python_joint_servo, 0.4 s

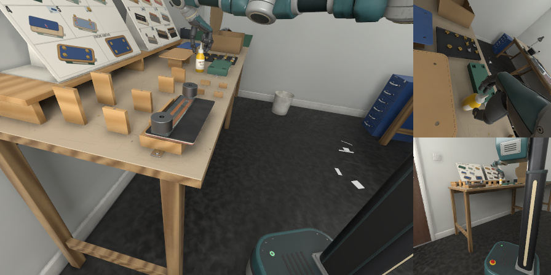R joints 72 62 -51 25 30 -107 110, 370 -737 900, -1 0 -100, -92 -40 1, 44, tips 15 17 124, 24 76 125, 6 76 125, -10 40 63, -22 40 57. Torso joints 631. Base. Camera 533 197 1075, -20 -80 -57, -98 19 8
arm.servo_j([1.262, 1.083, -0.891, 0.438, 0.530, -1.876, 1.921])
arm.gripper.move(0.044)
arm.move_thumb(0.015, 0.017, 0.124)
arm.move_index(0.024, 0.076, 0.125)
arm.move_middle(0.006, 0.076, 0.125)
arm.move_ring(-0.010, 0.040, 0.063)
arm.move_little(-0.022, 0.040, 0.057)
torso.move(0.631)
base.move(0.000, 0.000, 0.000)

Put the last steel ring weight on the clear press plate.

arm.servo_j([1.101, 1.206, -0.847, 0.712, 0.633, -1.861, 1.859])
arm.move_ring(-0.010, 0.040, 0.065)
arm.move_little(-0.022, 0.040, 0.059)
